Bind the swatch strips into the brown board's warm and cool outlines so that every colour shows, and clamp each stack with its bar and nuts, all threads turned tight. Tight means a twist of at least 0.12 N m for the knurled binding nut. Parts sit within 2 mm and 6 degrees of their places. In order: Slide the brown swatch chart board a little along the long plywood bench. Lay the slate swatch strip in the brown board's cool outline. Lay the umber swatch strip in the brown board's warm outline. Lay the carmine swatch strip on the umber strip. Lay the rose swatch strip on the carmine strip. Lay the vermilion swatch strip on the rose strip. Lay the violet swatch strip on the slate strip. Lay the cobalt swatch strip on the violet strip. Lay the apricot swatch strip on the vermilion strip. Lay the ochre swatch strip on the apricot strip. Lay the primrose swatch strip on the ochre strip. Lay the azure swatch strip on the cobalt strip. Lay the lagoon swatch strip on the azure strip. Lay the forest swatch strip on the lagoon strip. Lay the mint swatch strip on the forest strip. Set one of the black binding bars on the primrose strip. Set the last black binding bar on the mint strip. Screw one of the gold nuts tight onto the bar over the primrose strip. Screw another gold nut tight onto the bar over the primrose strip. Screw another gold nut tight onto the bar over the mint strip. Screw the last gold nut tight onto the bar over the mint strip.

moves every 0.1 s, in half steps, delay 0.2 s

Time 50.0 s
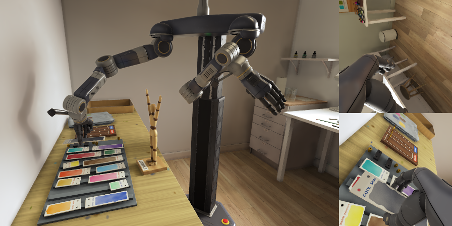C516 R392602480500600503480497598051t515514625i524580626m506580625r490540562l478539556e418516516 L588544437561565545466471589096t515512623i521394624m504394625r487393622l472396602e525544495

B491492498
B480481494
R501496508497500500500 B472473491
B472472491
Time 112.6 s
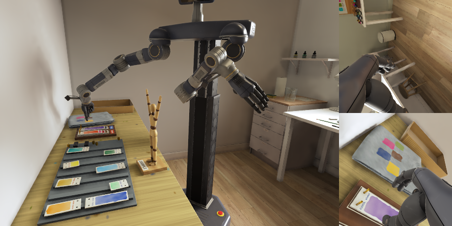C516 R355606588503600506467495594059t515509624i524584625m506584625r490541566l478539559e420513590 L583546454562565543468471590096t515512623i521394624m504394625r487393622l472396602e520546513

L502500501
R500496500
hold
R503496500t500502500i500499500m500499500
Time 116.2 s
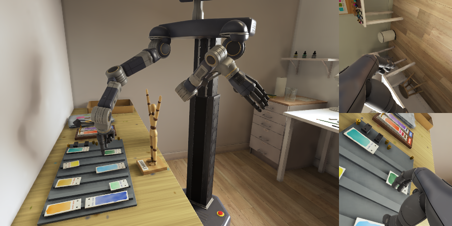C516 R420611474499600503478497597057t515511624i524583625m506583625r490540566l478539560e431529515 L583546454562565543468471590096t515512623i521394624m504394625r487393622l472396602e520546514

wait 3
Re500492493
Re498482486
Re496474482
Re497474483
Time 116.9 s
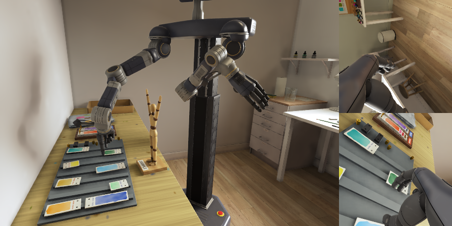C516 R420612474500600503477497597057t515511624i524583625m506583625r490540566l478539560e430527514 L583546454562565543468471590096t515512623i521394624m504394625r487393622l472396602e521545514

Re499478484
R502498501
hold
hold
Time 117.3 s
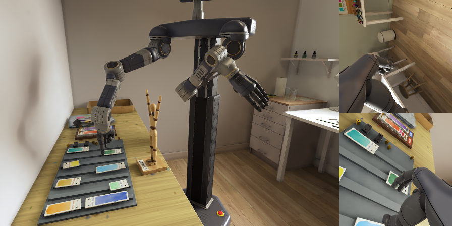C516 R420612474499600503478497597057t515511624i524583625m506583625r490540566l478539560e429522511 L583546454562565543468471590096t515512623i521394624m504394625r487393622l472396602e520546514

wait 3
B501501500
hold
B501501500
B502501501
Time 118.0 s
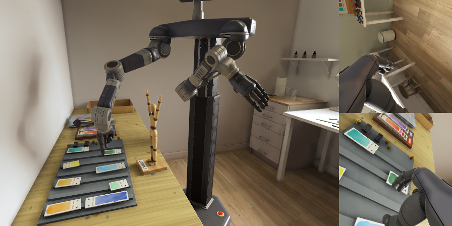C516 R420611474499600503478497597057t515511624i524583625m506583625r490540566l478539560e429522511 L583546454562565543468471590096t515512623i521394624m504394625r487393622l472396602e520546513

R500498503 B502502501
B502503501
B503503501
B503502501
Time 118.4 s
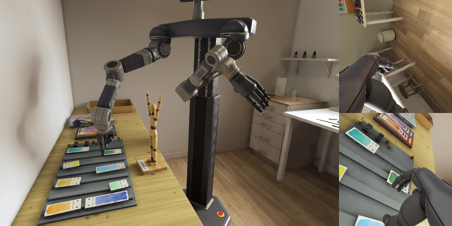C516 R420612473500600503477497597057t515511624i524583625m506583625r490540566l478539560e429522510 L583546453562565543468471590096t515512623i521394624m504394625r487393622l472396602e521546512

B503502501
B503503501
B504504501
B504503501
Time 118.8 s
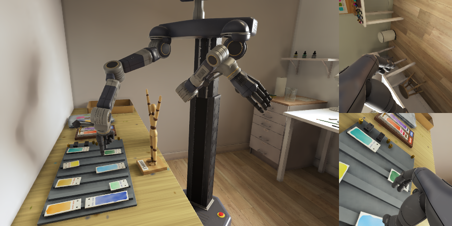C516 R421612470500600503477497597057t515511624i524583625m506583625r490540566l478539560e430522508 L584546451562565543468471590096t515512623i521394624m504394625r487393622l472396602e521546510

B504503502
B503504502
B503504501
B504503501
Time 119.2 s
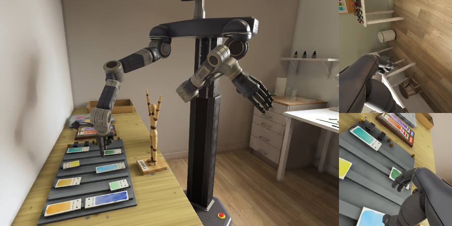C516 R421612468500600503477497597057t515511624i524583625m506583625r490540566l478539560e430522505 L584546449562565544467471590096t515512623i521394624m504394625r487393622l472396602e522546508

B504503501
B504504501
B504504502
B504504502
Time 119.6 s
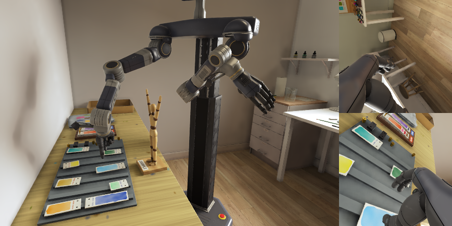C516 R422611465499600503476497597057t515511624i524583625m506583625r490540566l478539560e431522502 L585546447562565544467471590096t515512623i521394624m504394625r487393622l472396602e522546506

B504503501
B504503501
B503503501
B503503501
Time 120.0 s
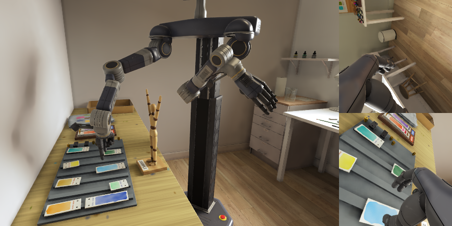C516 R423611462499600503476497597057t515511624i524583625m506583625r490540566l478539560e431522500 L586546445562565544466471590096t515512623i521394624m504394625r487393622l472396602e523546503

B503503501
B503503501
B502502501
B502502501
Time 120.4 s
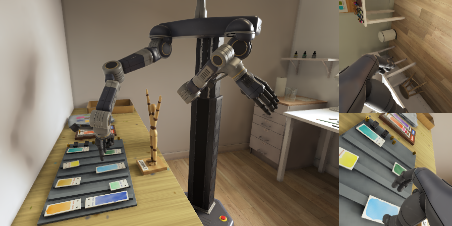C516 R423611460499600503476497597057t515511624i524583625m506583625r490540566l478539560e432522498 L587546443561565544466471590096t515512623i521394624m504394625r487393622l472396602e523546501

B502502501
B502502501
hold
B501501500
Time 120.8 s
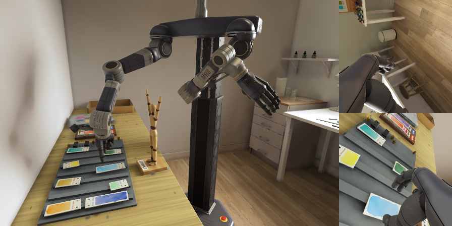C516 R424611459499600503475497597057t515511624i524583625m506583625r490540566l478539560e432522496 L587546442561565545466471589096t515512623i521394624m504394625r487393622l472396602e524546500

hold
B501501500
hold
hold
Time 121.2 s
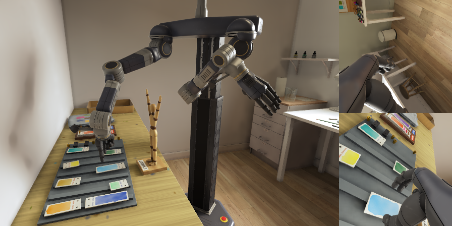C516 R424611458499600503475497597057t515511624i524583625m506583625r490540566l478539560e432522495 L587546442561565545466471589096t515512623i521394624m504394625r487393622l472396602e524546500

B502501501
B503503501
B504504502
B505505502
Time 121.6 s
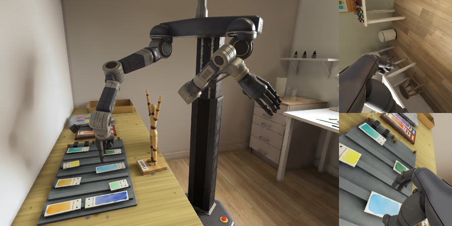C516 R424611457499600503475497597057t515511624i524583625m506583625r490540566l478539560e433522494 L587546441561565545466471589096t515512623i521394624m504394625r487393622l472396602e524546499

B506505502
B507506502
B507506503
B507507503
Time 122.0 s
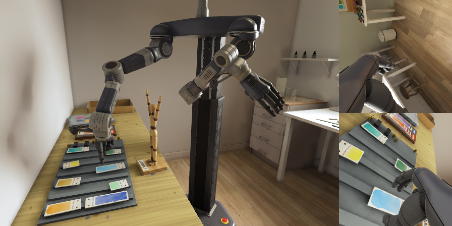C516 R425611452499600503474497597057t515511624i524583625m506583625r490540566l478539560e433522490 L589546437561565545465471589096t515512623i521394624m504394625r487393622l472396602e525546495

B507507502
B508507502
B507506503
B507506503
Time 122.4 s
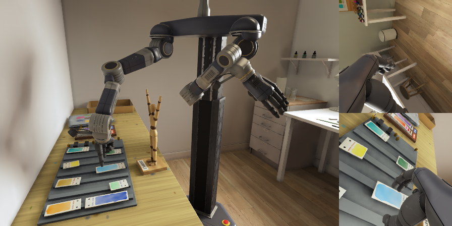C516 R427611448499600503474497596057t515511624i524583625m506583625r490540566l478539560e435522485 L590546434561565546464471589096t515512623i521394624m504394625r487393622l472396602e526546491

B506506502
B505505501
B504504501
B503503502
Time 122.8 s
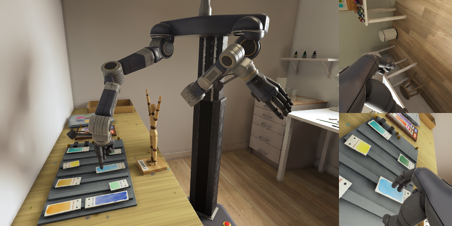C516 R428612443499600503473497596057t515511624i524583625m506583625r490540566l478539560e436522481 L592546430560565546464471589096t515512623i521394624m504394625r487393622l472396602e527546487

B502502501
hold
B506505502
B515514506
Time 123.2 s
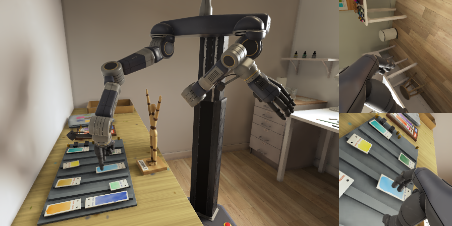C516 R429611441499600503473497596057t515511624i524583625m506583625r490540566l478539560e436522479 L592546429560565546464471589096t515512623i521394624m504394625r487393622l472396602e527546486

B527525509
B535532512
B537535514
B534533513
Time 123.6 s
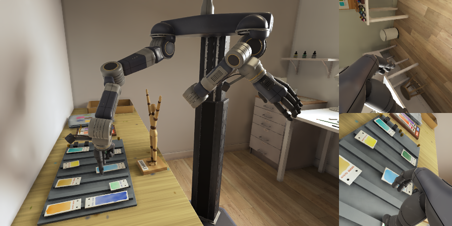C516 R433611426499600502470498595057t515511624i524583625m506583625r490540566l478539560e440522462 L597545418559565547462471588096t515512623i521394624m504394625r487393622l472396602e531546471

B527526509
B516514505
hold
hold
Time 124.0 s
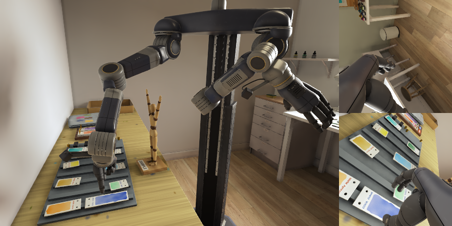C516 R441612404499600503467497594057t515511624i524583625m506583625r490540566l478539560e445522444 L605546401557565550459470586096t515512623i521394624m504394625r487393622l472396602e536546455

hold
hold
hold
hold
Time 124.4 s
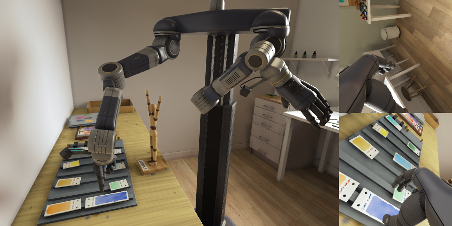C516 R439611407499600502468498595057t515511624i524583625m506583625r490540566l478539560e445522444 L604545404558565549459471586096t515512623i521394624m504394625r487393622l472396602e536546456

hold
hold
hold
hold
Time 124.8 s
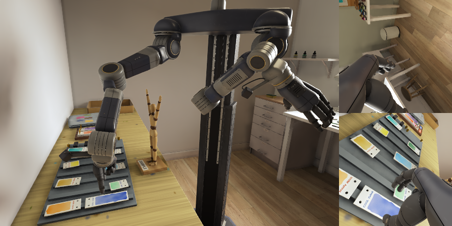C516 R440612406499600503467497595057t515511624i524583625m506583625r490540566l478539560e445522444 L604546403557565549459471586096t515512623i521394624m504394625r487393622l472396602e536546455

R502502501 L503504500
R503516500e504518498 L503518500e500516497
R503532500e502534497 L502532501e498534496
R502540501e501544498 L502540501e498542496
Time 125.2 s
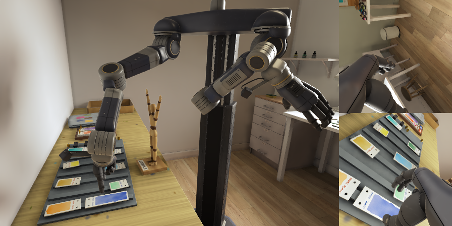C516 R440614406499600503467497595057t515511624i524583625m506583625r490540566l478539560e446524444 L604549403557565549459471586096t515512623i521394624m504394625r487393622l472396602e536547456

R500540503e501542498 L502542501e498540499
R500532503e500536500 L500534503e497534498
R502516501e501520498 L500518503e498520496
hold
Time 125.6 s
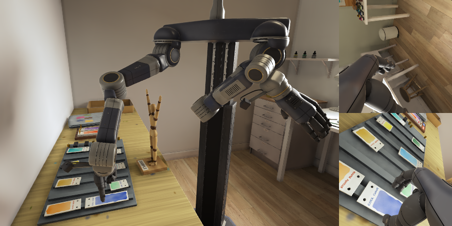C516 R440622406499600503467497595057t515511624i524583625m506583625r490540566l478539560e445533444 L604557403558565549459471586096t515512623i521394624m504394625r487393622l472396602e536556456

hold
hold
hold
R503510502
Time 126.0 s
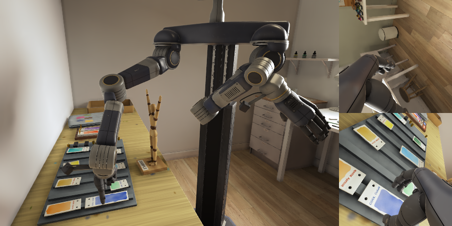C516 R440622406499600503468497595057t515511624i524583625m506583625r490540566l478539560e445533444 L604557403557565549459471586096t515512623i521394624m504394625r487393622l472396602e536557455

R503520502
R500522503
R500522503
R502516501
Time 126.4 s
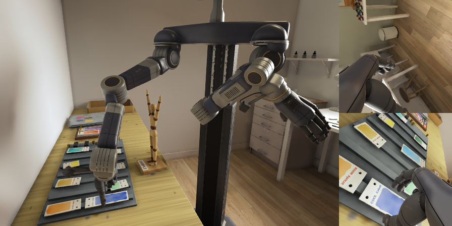C516 R440626406499600503467497594057t515511624i524583625m506583625r490540566l478539560e447535443 L604557403558565549459471586096t515512623i521394624m504394625r487393622l472396602e536557456

R502508501
hold
hold
R502498501t500505500i500496500m500496500
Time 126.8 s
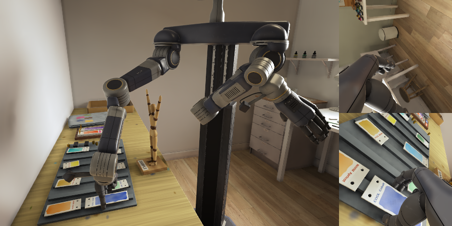C516 R440629406499600503467497595057t515511624i524583625m506583625r490540566l478539560e449537443 L604557403558565549459471586096t515512623i521394624m504394625r487393622l472396602e536557456

Ri500495500m500495500
Rt500505500i500495500m500495500
Rt500502500i500499500m500499500
Rt500504500r500500498l501500498
Rr500500497
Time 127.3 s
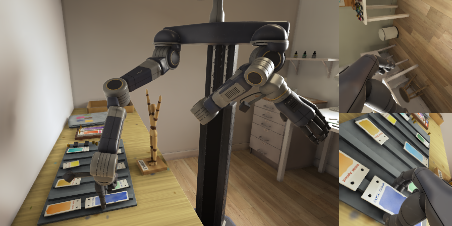C516 R440629406499600503467497595052t515513624i524580625m506580626r490540566l478539559e449537443 L604557403558565549459471586096t515512623i521394624m504394625r487393622l472396602e536557456

Rt500505500i500498500m500498499l501500497
R503488502r500500497
R502478504
R500472503
R502474501l500501499
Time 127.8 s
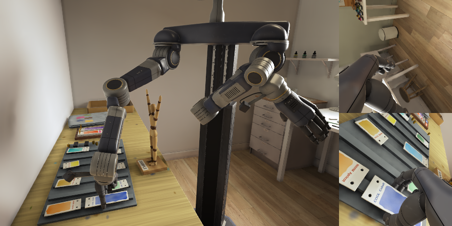C516 R440627406499600502467497595051t515514624i524580626m506580625r490540563l479539557e447536444 L604557403558565549459471586096t515512623i521394624m504394625r487393622l472396602e536557456

R502484501
hold
R502498501
hold
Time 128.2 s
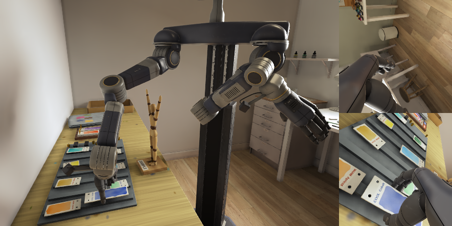C516 R440623406499600502468497595051t515514624i524580626m506580625r490540562l479540556e445534444 L604557403558565549459471586096t515512623i521394624m504394625r487393622l472396602e536557456

hold
hold
hold
R503500500
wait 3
R502494501 L503496502
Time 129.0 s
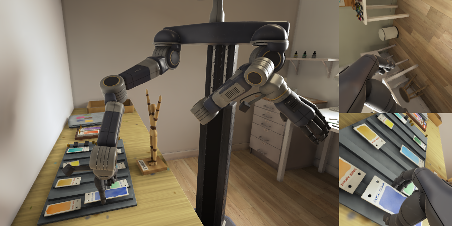C516 R440623406499600503467497595051t515514624i524580626m506580625r490540562l479540556e446534444 L604557403558565549459471586096t515512623i521394624m504394625r487393622l472396602e536557456

R502482501e502480497 L503484502e500484497
R502466501e503464495 L502468501e500466500
R502452501e501456498 L502454501e498456496
R503444502e497454500 L502446501e493452490
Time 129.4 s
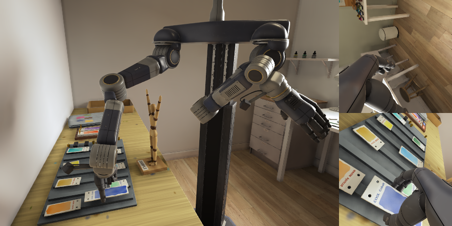C516 R440618406499600503467497595051t515514624i524580626m506580625r490540562l479540556e446530444 L604552403558565549459471586096t515512623i521394624m504394625r487393622l472396602e536553455

R502448501e498454499 L503450502e494454491
R502460501e504460498 L502460501e500460500
R500462503e504462498 L502462501e502460501
R502458501e503460500 L502460501e500460500
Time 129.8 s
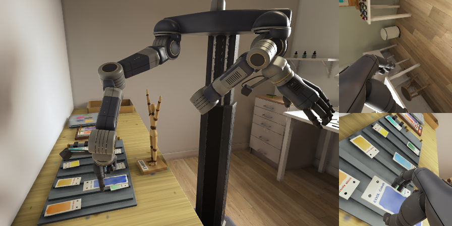C516 R440609406499600503467497595051t515514624i524580626m506580625r490540562l479540556e445520444 L604542403557565549459471586096t515512623i521394624m504394625r487393622l472396602e535543454

R502462501e504462498 L503464502e503462502
R503474502e511470495 L503476502e509470509
hold
hold
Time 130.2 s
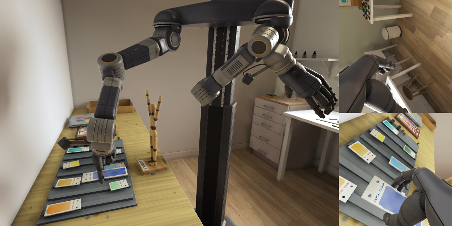C516 R440601406499600502468497595051t515514624i524580626m506580625r490540562l479540556e446512444 L604535403558565549459471586096t515512623i521394624m504394625r487393622l472396602e536535455

hold
Rt501504500i499498500m500498500r500501499
hold
hold
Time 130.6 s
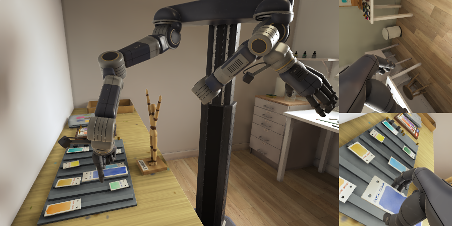C516 R440601406499600503467497595051t515514625i524580626m506580625r490541561l479540556e446512444 L604535403558565549459471586096t515512623i521394624m504394625r487393622l472396602e536535455

hold
hold
B499499500
hold
B498499500
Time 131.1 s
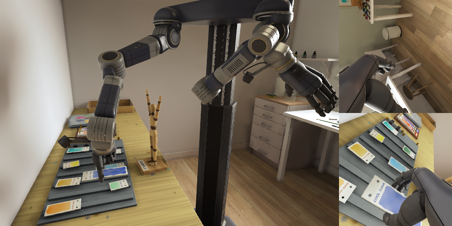C516 R440601406499600503467497595051t515514625i523580626m506580625r490541561l479540556e446512444 L604535403558565549459471586096t515512623i521394624m504394625r487393622l472396602e536535456

B498498500
B498498500
B498498500
B498498500
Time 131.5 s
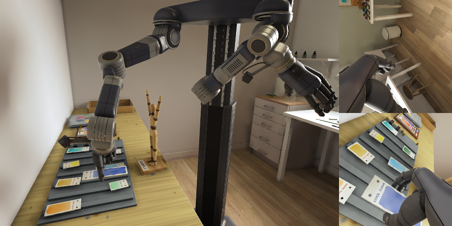C516 R440601407499600503467497595051t515514625i523580626m506580625r490541561l479540556e445512445 L604535404557565549459471586096t515512623i521394624m504394625r487393622l472396602e536535457

R502498501 B497497500
B497497500
B497497500
B497497500
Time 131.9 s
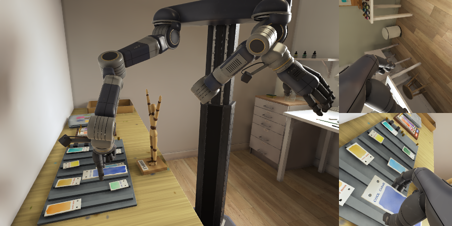C516 R440601408499600503467497595051t515514625i523580626m506580625r490541561l479540556e445512446 L603535405558565549459471586096t515512623i521394624m504394625r487393622l472396602e535535458

B496496500
B496496500
B496497500
Rt499504500 B497497500
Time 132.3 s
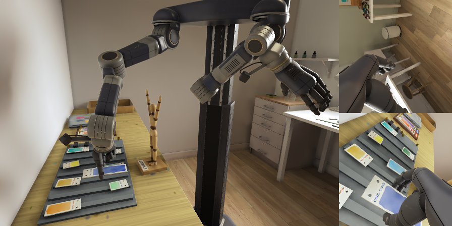C516 R439601411499600503467497595051t515514625i523580626m506580625r490541561l479540556e444512449 L603535408558565549459471586096t515512623i521394624m504394625r487393622l472396602e535535460

B496496501
B496496501
B496496500
B497496500
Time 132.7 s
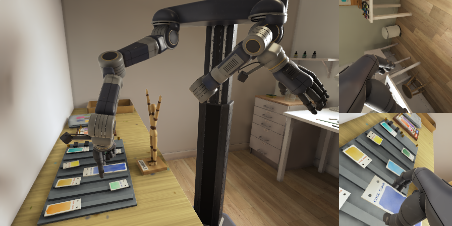C516 R438601413499600503467497594051t515514625i523580626m506580625r490541561l479540556e444512451 L602535410557565550459471586096t515512623i521394624m504394625r487393622l472396602e534535463

B496496500
B496497500
B496497500
B497497500
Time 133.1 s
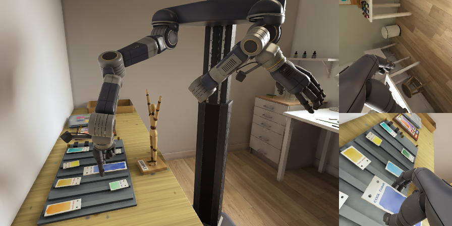C516 R437601415499600503467497594051t514514625i523580626m506580625r490541561l479540556e443512453 L601535412558565549459471586096t515512623i521394624m504394625r487393622l472396602e533535465

B497497500
B497497500
B497497500
B497497500
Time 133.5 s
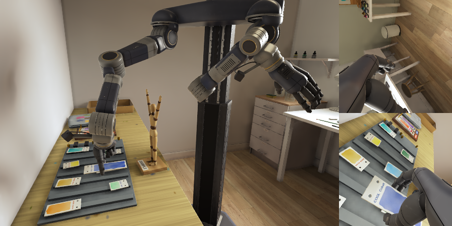C516 R437601417499600503467497594051t514514625i523580626m506580625r490541561l479540556e442512455 L601535414557565549459471586096t515512623i521394624m504394625r487393622l472396602e533535467

B497497500
B497498500
B498498500
B498498500
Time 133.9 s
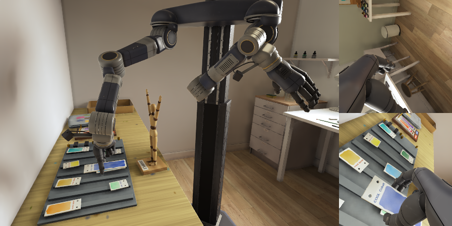C516 R437601418499600503467497594051t514514625i523580626m506580625r490541561l479540556e442512456 L600535416557565549459471586096t515512623i521394624m504394625r487393622l472396602e532535468

hold
B499499500
hold
B499499500
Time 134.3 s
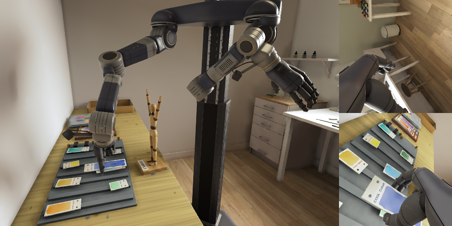C516 R436601419499600503467497594051t514514625i523580626m506580625r490541561l479540556e442512457 L600535416557565549459471586096t515512623i521394624m504394625r487393622l472396602e532535469

hold
hold
B500499500
B499499500
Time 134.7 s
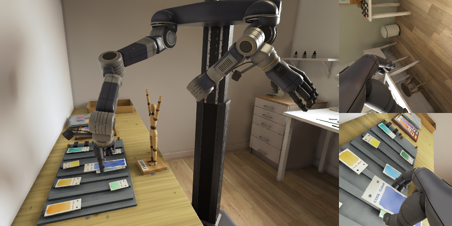C516 R436601420499600503467497594051t514514625i523580626m506580625r490541561l479540556e442512458 L600535417557565549459471586096t515512623i521394624m504394625r487393622l472396602e532535469

B498498500
B497497500
B496497500
B496496500
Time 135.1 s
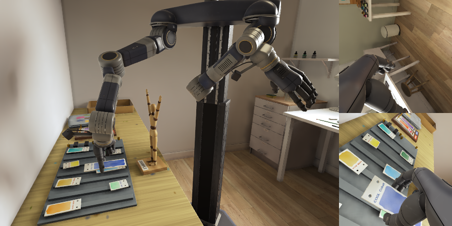C516 R436601420499600503467497594051t514514625i523580626m506580625r490541561l479540556e441512459 L600535417557565550459471586096t515512623i521394624m504394625r487393622l472396602e531535471

B495495500
B495495501
B494495500
B494494500
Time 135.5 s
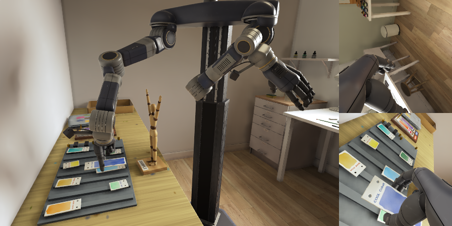C516 R435601423499600503467497594051t514514625i523580626m506580625r490541561l479540556e440512461 L599535420557565549459471586096t515512623i521394624m504394625r487393622l472396602e531535473

B494494500
B493493500
B493493500
B493493501
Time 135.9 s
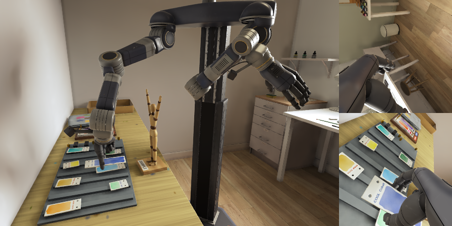C516 R434601427499600503467497594051t514514625i523580626m506580625r490541561l479540556e439512465 L598535424557565549459471586096t515512623i521394624m504394625r487393622l472396602e530535477

B492493500
B492492500
B492493500
B493493500
